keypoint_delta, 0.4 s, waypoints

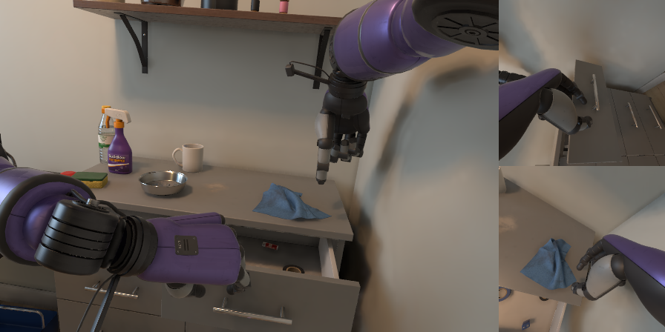R 229 266 868, -7 98 -20, 33 21 92, 23, tips 26 47 218, 36 117 220, 3 76 130, -17 70 116, -37 68 104. L -36 449 590, 9 76 64, -97 22 -13, 23, tips 26 -47 217, 36 -116 220, 3 -76 130, -17 -70 115, -37 -68 104. Camera 553, 2 29 96, 100 -8 0

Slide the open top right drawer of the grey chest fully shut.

R500502499501501505499499497t500500500i499500500m499500500r500500500l500500500 L499502500505499500496501499t500500500i498500500m499500500r500500499l500500499
